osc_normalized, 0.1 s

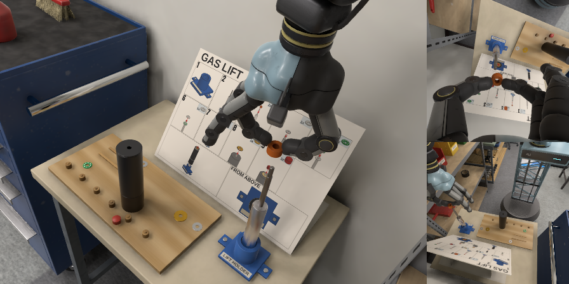R 783 -333 1061, 12 5 -99, -35 94 0, 16, tips 0 -22 158, 30 96 176, 0 17 160, -30 94 176. Camera 414 -522 1393, 58 49 -65, 71 -69 11

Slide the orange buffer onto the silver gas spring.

[-0.009, -0.007, -0.010, 0.000, 0.000, 0.000, 0.99, 0.000, 0.000, 0.000, 0.000, 0.000, 0.000, 0.000, 0.000, 0.000, 0.000, 0.000, 0.000]
